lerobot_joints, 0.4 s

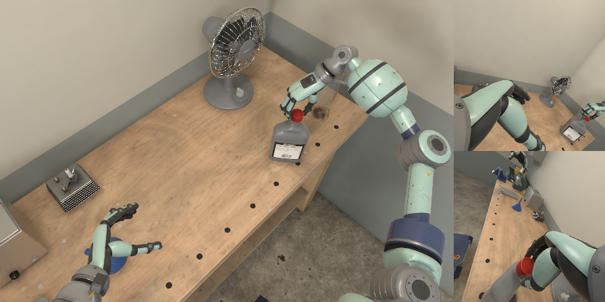R joints 101 71 -83 66 119 -89 -59, 532 -510 243, -1 1 -100, 53 85 0, 31, tips 16 24 124, 24 71 125, 6 69 125, -10 43 56. L joints 119 57 -105 116 107 -25 72, 519 61 353, -12 -86 -49, -99 14 0, 88, tips 15 5 125, 21 -98 126, 4 -98 125, -12 -99 122. Torso joints 415. Camera 208 134 1043, 39 -40 -83, -70 -71 1
{"right_j1.pos": 100.9, "right_j2.pos": 71.2, "right_j3.pos": -83.3, "right_j4.pos": 65.5, "right_j5.pos": 119.1, "right_j6.pos": -88.7, "right_j7.pos": -59.4, "right_grip.pos": 32, "right_thumb_x.pos": 15.6, "right_thumb_y.pos": 23.9, "right_thumb_z.pos": 124.0, "right_index_x.pos": 24.0, "right_index_y.pos": 70.7, "right_index_z.pos": 125.3, "right_middle_x.pos": 5.6, "right_middle_y.pos": 69.0, "right_middle_z.pos": 124.6, "right_ring_x.pos": -9.8, "right_ring_y.pos": 43.0, "right_ring_z.pos": 55.8, "left_j1.pos": 118.9, "left_j2.pos": 57.1, "left_j3.pos": -104.6, "left_j4.pos": 116.4, "left_j5.pos": 106.6, "left_j6.pos": -24.7, "left_j7.pos": 72.0, "left_grip.pos": 91, "left_thumb_x.pos": 15.1, "left_thumb_y.pos": 4.5, "left_thumb_z.pos": 124.7, "left_index_x.pos": 21.3, "left_index_y.pos": -98.4, "left_index_z.pos": 125.8, "left_middle_x.pos": 3.8, "left_middle_y.pos": -98.2, "left_middle_z.pos": 125.4, "left_ring_x.pos": -12.2, "left_ring_y.pos": -98.7, "left_ring_z.pos": 121.7, "t1.pos": 414.9}

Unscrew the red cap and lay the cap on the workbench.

{"right_j1.pos": 102.9, "right_j2.pos": 73.9, "right_j3.pos": -82.7, "right_j4.pos": 74.7, "right_j5.pos": 115.0, "right_j6.pos": -83.4, "right_j7.pos": -44.0, "right_grip.pos": 17, "right_thumb_x.pos": 18.9, "right_thumb_y.pos": 52.2, "right_thumb_z.pos": 114.9, "right_index_x.pos": 21.9, "right_index_y.pos": 54.8, "right_index_z.pos": 121.1, "right_middle_x.pos": 6.1, "right_middle_y.pos": 56.4, "right_middle_z.pos": 120.3, "right_ring_x.pos": -9.8, "right_ring_y.pos": 42.6, "right_ring_z.pos": 55.8, "left_j1.pos": 118.9, "left_j2.pos": 57.1, "left_j3.pos": -104.6, "left_j4.pos": 116.4, "left_j5.pos": 106.6, "left_j6.pos": -24.7, "left_j7.pos": 72.0, "left_grip.pos": 91, "left_thumb_x.pos": 15.2, "left_thumb_y.pos": 4.2, "left_thumb_z.pos": 124.7, "left_index_x.pos": 21.2, "left_index_y.pos": -97.6, "left_index_z.pos": 125.8, "left_middle_x.pos": 3.8, "left_middle_y.pos": -98.3, "left_middle_z.pos": 125.4, "left_ring_x.pos": -12.1, "left_ring_y.pos": -98.9, "left_ring_z.pos": 121.6, "t1.pos": 414.9}
